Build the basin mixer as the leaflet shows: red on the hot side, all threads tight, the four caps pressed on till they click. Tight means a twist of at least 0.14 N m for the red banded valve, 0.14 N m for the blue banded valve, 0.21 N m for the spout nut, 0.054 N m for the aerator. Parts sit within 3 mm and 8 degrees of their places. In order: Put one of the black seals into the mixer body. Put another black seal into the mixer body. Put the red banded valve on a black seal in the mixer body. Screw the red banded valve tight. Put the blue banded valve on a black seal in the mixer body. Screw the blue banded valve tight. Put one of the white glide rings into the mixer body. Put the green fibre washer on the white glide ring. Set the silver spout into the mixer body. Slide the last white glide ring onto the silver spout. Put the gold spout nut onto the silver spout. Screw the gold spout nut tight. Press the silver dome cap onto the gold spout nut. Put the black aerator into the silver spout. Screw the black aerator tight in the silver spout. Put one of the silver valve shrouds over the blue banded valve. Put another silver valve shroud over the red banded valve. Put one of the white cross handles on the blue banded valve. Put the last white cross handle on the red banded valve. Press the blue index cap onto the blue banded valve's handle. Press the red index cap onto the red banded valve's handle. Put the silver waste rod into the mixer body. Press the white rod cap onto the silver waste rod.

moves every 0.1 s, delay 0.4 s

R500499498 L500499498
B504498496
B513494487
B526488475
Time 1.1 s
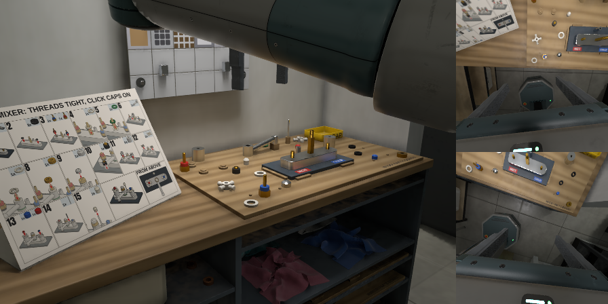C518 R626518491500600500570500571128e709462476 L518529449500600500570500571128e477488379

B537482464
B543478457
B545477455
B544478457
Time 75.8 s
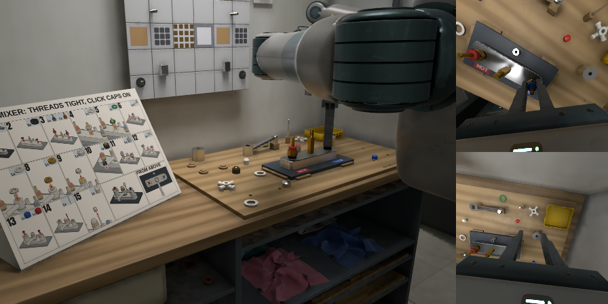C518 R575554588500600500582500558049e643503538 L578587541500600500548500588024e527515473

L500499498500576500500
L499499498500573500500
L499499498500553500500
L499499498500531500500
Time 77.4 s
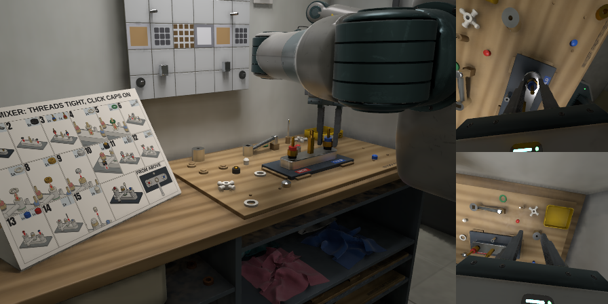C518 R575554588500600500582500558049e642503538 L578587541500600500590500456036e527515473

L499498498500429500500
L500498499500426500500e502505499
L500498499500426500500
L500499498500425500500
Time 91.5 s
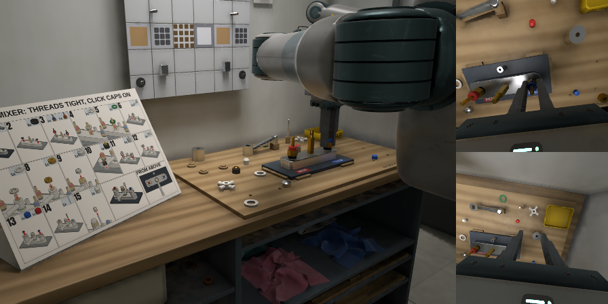C518 R575554588500600500582500558049e643503538 L578588541500600500583500556024e527515473

hold
hold
hold
L499491499
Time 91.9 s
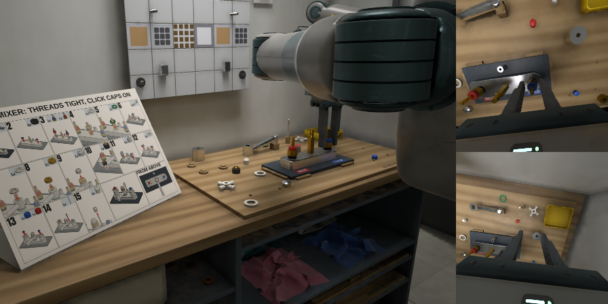C518 R575554588500600500582500558049e643503538 L579588541500600500582500557041e527515473

L498482498
L495465496
L490453492
L479447486
L468450480500497500500
L458462475500481500500
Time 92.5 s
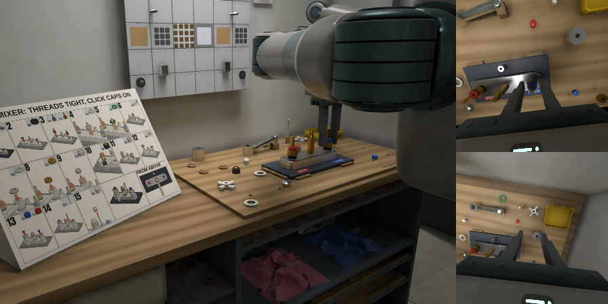C518 R575554588500600500582500558049e643503538 L578586541500600500582500557041e527514473

L452476472500464500508
L447490469499453500500
L445500467499449500500
L443509465499450499500
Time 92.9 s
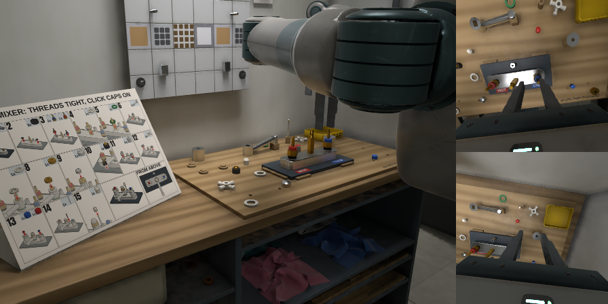C518 R576554588500600499582500558049e643503538 L573571538500600500582500558041e520505471

L442516464499452499500
L442521465499454500500
L444526466499456500500
L448532468499458500500
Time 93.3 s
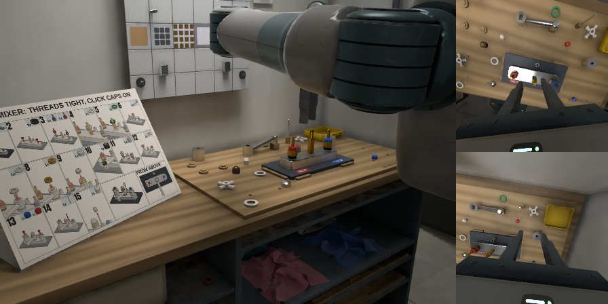C518 R575554588500600499582500558049e643503538 L555566528500600501544499590049e497502461

L453537471500462500500
L462542477500473500500
L472544482500485500500
L483539488
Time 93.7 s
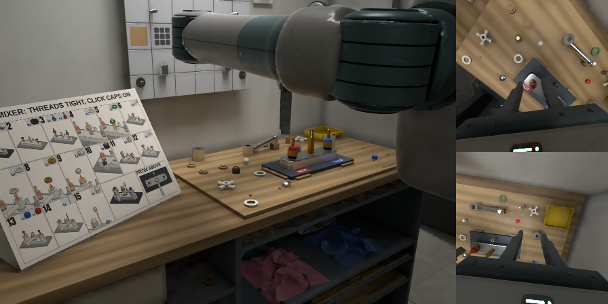C518 R575554588500600500582500558049e643503538 L537573517500600500494500600049e480506450

L492529494
L497517497
hold
hold
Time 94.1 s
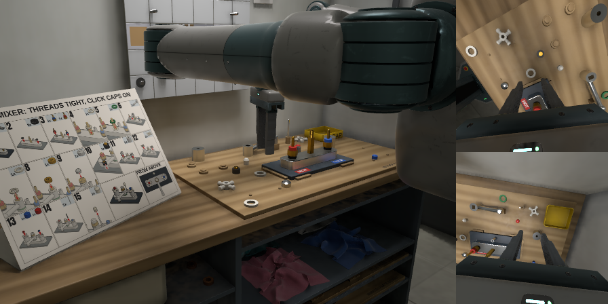C518 R575554588500600500582500558049e643503538 L526585511500600500467500594049e472512444

hold
hold
L500499498
hold
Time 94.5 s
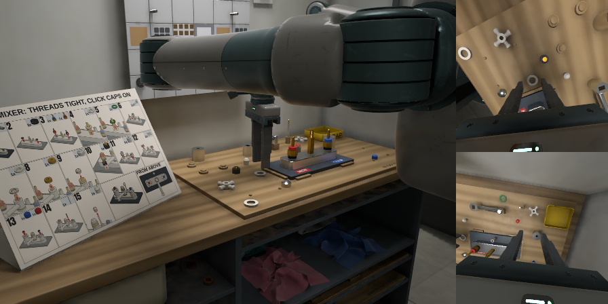C518 R575554588500600500582500558049e643503538 L524592510500600500465500594049e471517443

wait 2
L500503499
L499508500
L499515500
L499518500
L499517499
L500513499500500500500
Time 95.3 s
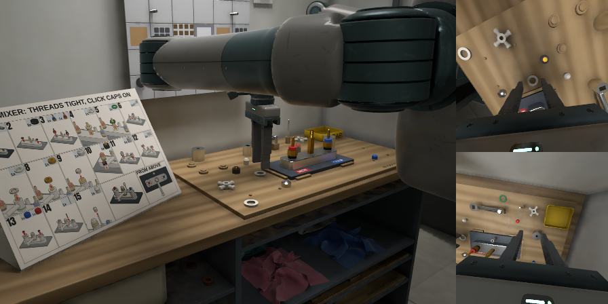C518 R575554588500600500582500558049e643503538 L524593510500600500465500594049e471517443

L500508499
hold
hold
hold
